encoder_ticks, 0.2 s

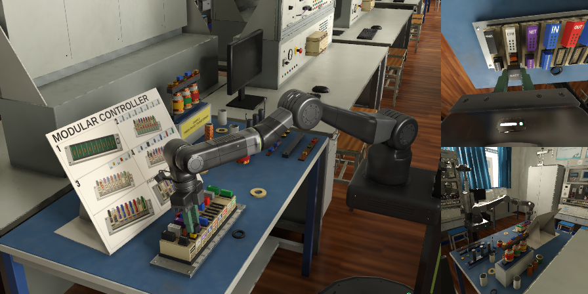R joints -56 77 17 6 91 55, 507 599 109, -14 -1 -99, 3 -100 0, 26. Torso joints 488. Base. Camera -96 1613 886, 41 -81 -41, -89 -45 -1
1408,2923,2242,2122,3081,2669,26,488,0,0,2048

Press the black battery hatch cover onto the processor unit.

1407,2927,2251,2122,3068,2668,0,488,0,0,2048
